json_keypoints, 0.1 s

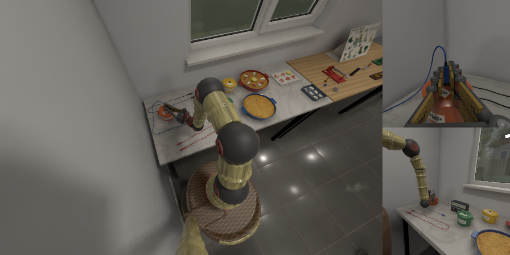R 680 89 120, 84 54 0, 54 -84 1, 10. Camera 36 164 888, 46 -20 -86, -39 -92 0
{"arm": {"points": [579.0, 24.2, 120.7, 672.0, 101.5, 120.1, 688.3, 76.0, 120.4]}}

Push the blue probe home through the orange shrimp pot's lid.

{"arm": {"points": [576.3, 25.0, 109.3, 672.0, 97.9, 104.3, 682.8, 81.0, 104.4]}}
